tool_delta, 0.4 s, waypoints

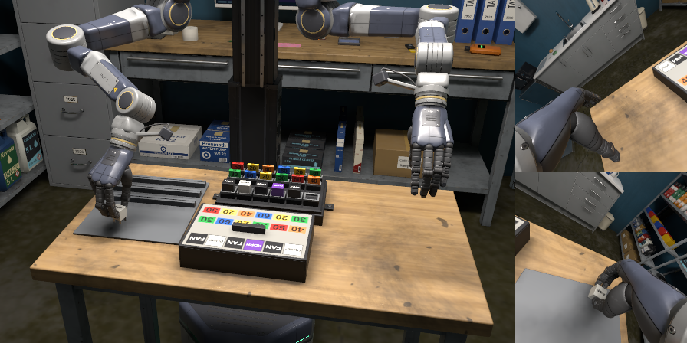R -311 625 1016, 0 100 0, -46 0 -89, 19, tips 15 30 124, 23 63 125, 6 63 125, -10 40 61, -21 40 55. L 318 495 935, -1 100 1, 17 0 99, 96, tips 15 12 123, 21 -106 124, 4 -106 125, -13 -107 122, -28 -104 102. Base. Camera 1566, 0 46 89, 100 0 0

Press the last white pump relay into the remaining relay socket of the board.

R541472436500499494485t503523492i498488496m499488495r500501496l500501497 L500500500
